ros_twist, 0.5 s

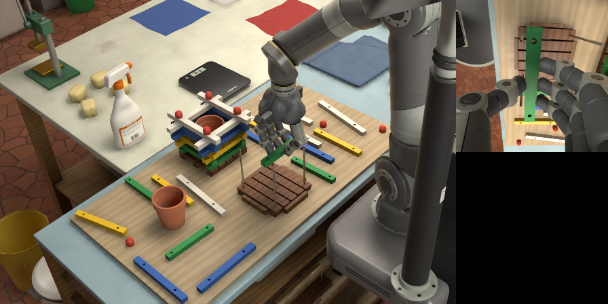R 431 -14 210, 4 1 -100, 100 -1 4, 12, tips 0 -19 174, 30 16 178, 0 16 178, -30 16 178. Base. Camera -416 905 1244, 58 -50 -64, -70 -70 -9

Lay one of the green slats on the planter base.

twist: {linear: {x: -0.022, y: -0.006, z: -0.004}, angular: {x: 0.00, y: 0.00, z: 0.00}}
gripper: {position: 0.000}
thumb: {thumb_x: 0.000, thumb_y: 0.000, thumb_z: 0.000}
index: {index_x: 0.000, index_y: 0.000, index_z: 0.000}
middle: {middle_x: 0.000, middle_y: 0.000, middle_z: 0.000}
ring: {ring_x: 0.000, ring_y: 0.000, ring_z: 0.000}
cmd_vel: {linear: {x: 0.000, y: 0.000}, angular: {z: 0.000}}
